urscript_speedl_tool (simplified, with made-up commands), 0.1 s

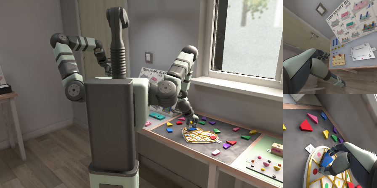R 296 635 1260, 1 100 -1, 73 0 68, 48, tips 12 8 105, 20 68 106, 5 69 105, -8 36 48. L -233 354 1493, 0 100 0, -16 0 -99, 81, tips 13 10 103, 18 -89 104, 3 -89 105, -11 -90 102. Base. Camera 661, -1 31 95, 100 2 0

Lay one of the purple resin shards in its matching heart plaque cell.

right: speedl(in_tool([0.000, 0.000, 0.000, 0.00, 0.00, 0.00]), a=5)
right: rq_move(86)
right: set_thumb([-0.001, 0.011, 0.000])
right: set_index([0.000, 0.016, 0.000])
right: set_middle([0.000, 0.000, 0.000])
right: set_ring([0.000, -0.011, 0.020])
left: speedl(in_tool([0.000, 0.000, 0.000, 0.00, 0.00, 0.00]), a=5)
left: rq_move(0)
left: set_thumb([0.000, 0.000, 0.000])
left: set_index([0.000, 0.000, 0.000])
left: set_middle([0.000, 0.000, 0.000])
left: set_ring([0.000, 0.000, 0.000])
set_base([0.000, 0.000, 0.00])
